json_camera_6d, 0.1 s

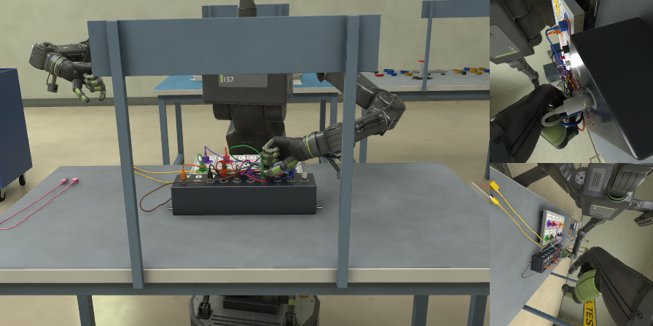R -432 -186 1446, 41 71 -57, 89 -17 42, 13, tips 15 27 124, 15 66 125, 6 43 74, -10 40 66, -22 39 59. L 40 26 1306, -84 53 -13, 32 28 -91, 0, tips 17 -35 106, 18 -57 109, 6 -43 66, -10 -40 58, -21 -40 53. Base. Camera 530, -2 -95 -31
{"right": {"position": [-0.432, -0.186, 1.446], "rotation": [-0.203, 0.684, 0.701, 0.889, -0.171, 0.424], "gripper": 0.013, "thumb": [0.015, 0.027, 0.124], "index": [0.015, 0.066, 0.125], "middle": [0.006, 0.043, 0.074], "ring": [-0.010, 0.040, 0.066], "little": [-0.022, 0.039, 0.059]}, "left": {"position": [0.040, 0.026, 1.306], "rotation": [0.447, 0.799, 0.402, 0.317, 0.279, -0.906], "gripper": 0.000, "thumb": [0.017, -0.035, 0.106], "index": [0.018, -0.057, 0.109], "middle": [0.006, -0.043, 0.066], "ring": [-0.010, -0.040, 0.058], "little": [-0.021, -0.040, 0.053]}, "base": [0.000, 0.000, 0.000]}

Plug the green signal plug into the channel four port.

{"right": {"position": [-0.433, -0.186, 1.446], "rotation": [-0.202, 0.684, 0.701, 0.889, -0.172, 0.424], "gripper": 0.013, "thumb": [0.015, 0.027, 0.124], "index": [0.015, 0.066, 0.125], "middle": [0.006, 0.044, 0.074], "ring": [-0.010, 0.040, 0.067], "little": [-0.022, 0.039, 0.059]}, "left": {"position": [0.039, 0.022, 1.305], "rotation": [0.442, 0.802, 0.402, 0.317, 0.280, -0.906], "gripper": 0.000, "thumb": [0.022, -0.064, 0.085], "index": [0.025, -0.029, 0.085], "middle": [0.006, -0.043, 0.064], "ring": [-0.010, -0.041, 0.057], "little": [-0.021, -0.041, 0.051]}, "base": [0.000, 0.000, 0.000]}
